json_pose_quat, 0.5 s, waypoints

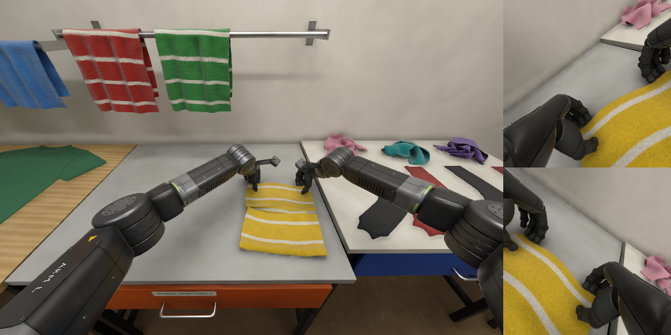R 677 -195 185, -2 13 -99, 99 12 0, 33, tips 15 22 124, 21 70 125, 4 71 125, -13 69 122, -28 71 109. L 693 -19 185, -1 -13 -99, -99 12 0, 32, tips 15 -23 124, 21 -70 125, 4 -69 125, -12 -69 122, -28 -70 109. Base. Head 0 30. Camera 147 -1 681, 80 0 -60, 0 -100 0
{"right": {"position": [0.677, -0.195, 0.185], "rotation": [0.051, -0.660, -0.748, -0.045], "gripper": 0.033, "thumb": [0.015, 0.022, 0.124], "index": [0.021, 0.070, 0.125], "middle": [0.004, 0.071, 0.125], "ring": [-0.013, 0.069, 0.122], "little": [-0.028, 0.071, 0.109]}, "left": {"position": [0.693, -0.019, 0.185], "rotation": [0.047, 0.663, -0.746, 0.044], "gripper": 0.032, "thumb": [0.015, -0.023, 0.124], "index": [0.021, -0.070, 0.125], "middle": [0.004, -0.069, 0.125], "ring": [-0.012, -0.069, 0.122], "little": [-0.028, -0.070, 0.109]}, "base": [0.000, 0.000, 0.000], "head": [0.001, 0.520]}

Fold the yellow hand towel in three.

{"right": {"position": [0.671, -0.196, 0.183], "gripper": 0.021, "thumb": [0.015, 0.027, 0.125], "index": [0.021, 0.061, 0.125], "middle": [0.004, 0.063, 0.126], "ring": [-0.013, 0.060, 0.122], "little": [-0.028, 0.061, 0.109]}, "left": {"position": [0.687, -0.018, 0.183], "rotation": [0.047, 0.664, -0.745, 0.043], "gripper": 0.018, "thumb": [0.015, -0.029, 0.124], "index": [0.021, -0.063, 0.125], "middle": [0.004, -0.059, 0.125], "ring": [-0.012, -0.060, 0.122], "little": [-0.028, -0.060, 0.109]}}
